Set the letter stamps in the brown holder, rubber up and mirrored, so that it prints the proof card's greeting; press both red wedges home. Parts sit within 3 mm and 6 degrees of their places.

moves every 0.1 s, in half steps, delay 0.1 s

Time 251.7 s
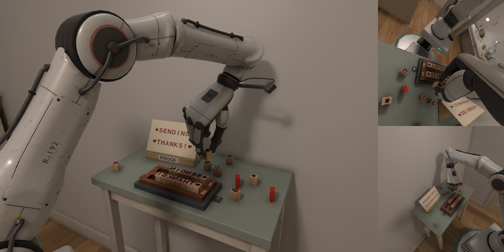C520 R506576416496597523420511440007t521546677i523584679m509563590r486560580l469559573e460500352

R384498483505452494500
R386498483503466497500
R395506486501480499500
R421520491
R446536493
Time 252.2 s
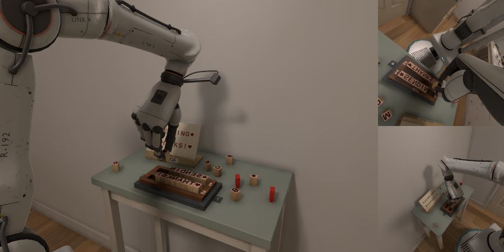C520 R476576412495596526449520416007t521546677i523584679m509564590r485561580l469560572e439490339

R474546495
R493548496
R499536499
R499518499
R500504497
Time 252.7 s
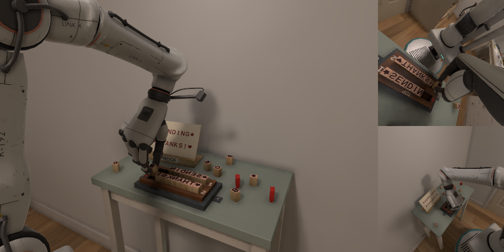C520 R469587411494597525449519416007t521546677i523584679m509564590r485561580l469560572e437490338

hold
hold
hold
hold
R500500497500500503500
R506504497497500506500
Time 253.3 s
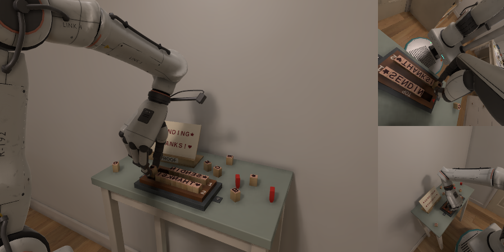C520 R468588411493596526449519416007t521546677i523584679m509564590r485561580l469560572e437490338

R508506497495500506500
R505508494496500504500
R500508494497500503500
R500506497493500504500
R503506503487500507500
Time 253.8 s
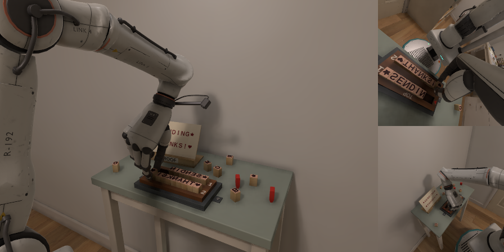C520 R469590410488597521448512415007t521545677i523583679m509564590r485561580l469560572e440491343

R506508505482500510500
R507508507479500510500
R504506504485500507500
Rt502512497i501489496m500501499
R500500497
